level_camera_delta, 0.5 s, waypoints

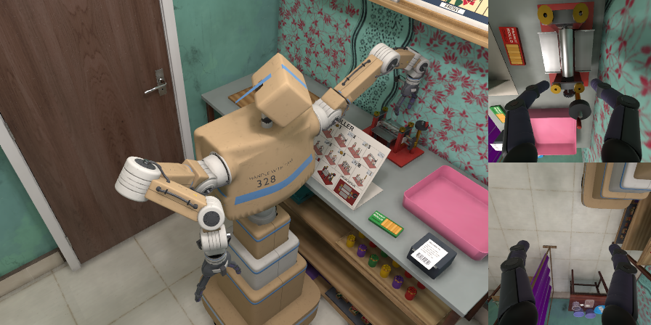R -94 1116 633, 0 100 0, 80 0 60, 126, tips 0 -74 146, 0 74 147. L 706 1123 1502, -1 100 -1, 81 1 59, 67, tips 0 42 146, 0 -41 146. Base. Camera 1345, -1 69 72, 100 2 0

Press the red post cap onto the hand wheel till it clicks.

R500500499500500500500 L500499499500501500499t500500499i500499501 B371494498
